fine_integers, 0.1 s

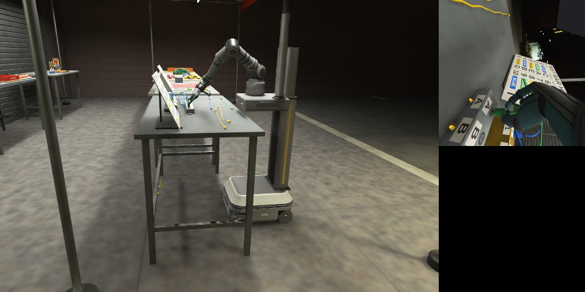R 522 23 890, 61 -3 -79, 23 96 15, 3, tips 12 29 104, 18 52 105, 6 37 55. Base. Camera 621 1943 1203, -15 -94 -31, -99 15 2
52159,2255,89006,3579,24586,829,339,1237,2852,10416,1837,5213,10476,565,3691,5458,0,0,0

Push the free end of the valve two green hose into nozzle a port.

52140,2227,89082,3582,24595,865,143,1137,2944,10323,1787,4961,10478,564,3689,5470,-1,6,0
